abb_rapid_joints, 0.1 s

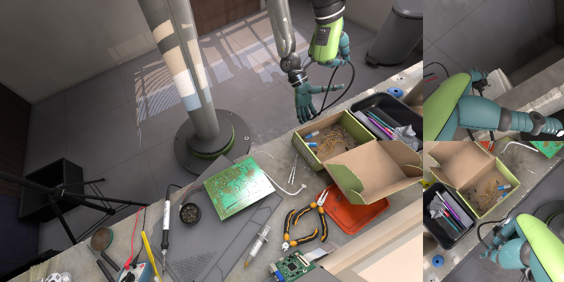R joints 67 -11 -112 60 58 -58 -172, 527 195 758, 34 65 -68, 7 -74 -67, 0, tips 16 43 124, 17 52 126, 7 45 63, -10 43 56, -22 42 51. L joints 18 15 -58 34 -105 -13 -28, 536 208 534, 97 -23 -6, 6 -2 100, 96, tips 86 15 98, 24 -128 112, 4 -153 103, -22 -130 111, -46 -109 96. Camera 651 -344 1150, -48 25 -84, 68 71 -18
T_ROB_R: MoveAbsJ [67.2,-11.3,-112.0,59.8,57.6,-58.0,-172.3], vmax, fine, tool0;
T_ROB_R: g_MoveTo 0.0;
T_ROB_R: Set_thumb [15.6,42.6,124.4];
T_ROB_R: Set_index [17.0,51.5,125.6];
T_ROB_R: Set_middle [6.5,44.8,62.7];
T_ROB_R: Set_ring [-10.2,42.7,55.6];
T_ROB_R: Set_little [-22.1,42.2,51.0];
T_ROB_L: MoveAbsJ [18.3,15.1,-57.9,34.0,-104.8,-13.0,-28.5], vmax, fine, tool0;
T_ROB_L: g_MoveTo 96.0;
T_ROB_L: Set_thumb [86.4,14.9,97.6];
T_ROB_L: Set_index [24.0,-128.2,112.1];
T_ROB_L: Set_middle [4.1,-153.3,102.7];
T_ROB_L: Set_ring [-22.4,-130.1,111.0];
T_ROB_L: Set_little [-45.6,-109.4,96.4];

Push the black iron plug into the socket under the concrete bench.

T_ROB_R: MoveAbsJ [67.9,-11.5,-113.1,59.7,58.8,-57.3,-172.2], vmax, fine, tool0;
T_ROB_R: Set_thumb [19.3,73.1,108.9];
T_ROB_R: Set_index [22.6,20.3,108.5];
T_ROB_R: Set_middle [6.5,44.8,62.6];
T_ROB_R: Set_ring [-10.7,42.0,56.0];
T_ROB_R: Set_little [-21.8,42.2,51.1];
T_ROB_L: MoveAbsJ [18.8,14.7,-58.6,33.2,-105.2,-13.1,-27.6], vmax, fine, tool0;
T_ROB_L: Set_thumb [86.4,14.9,97.7];
T_ROB_L: Set_index [23.0,-130.2,111.1];
T_ROB_L: Set_middle [4.1,-154.0,102.0];
T_ROB_L: Set_ring [-20.9,-129.8,111.3];
T_ROB_L: Set_little [-45.8,-109.9,96.0];
